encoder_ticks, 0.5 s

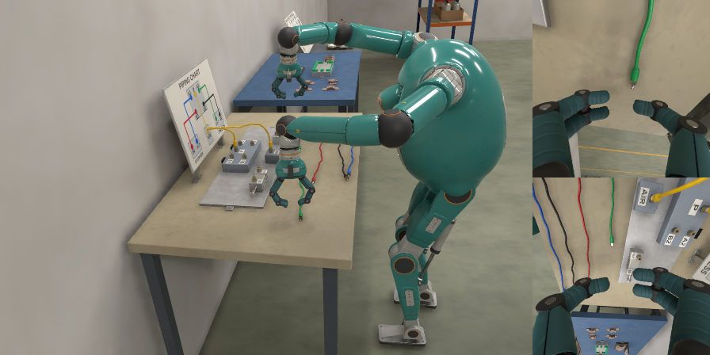R joints 113 24 -74 62 93 -105 50, 525 -7 1079, 6 -21 -98, 98 20 2, 28, tips 0 -23 130, 12 22 131, -12 22 131. L joints 59 84 -53 94 80 -90 36, 443 486 907, -4 22 -97, -98 -18 0, 29, tips 0 23 130, 12 -22 131, -12 -23 131. Torso joints 473. Base. Camera 233 1567 1604, 22 -85 -48, -97 -21 -8
3339,2325,1201,2754,3111,850,2612,28,0,-23,130,12,22,131,-12,22,131,2718,2999,1450,3118,2953,1023,2456,29,0,23,130,12,-22,131,-12,-23,131,473,0,0,2048

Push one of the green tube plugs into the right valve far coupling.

3339,2328,1202,2759,3111,850,2614,28,0,-24,130,12,23,130,-12,23,130,2717,3001,1451,3122,2953,1023,2458,28,0,24,130,12,-22,131,-12,-23,131,473,-30,-21,2047
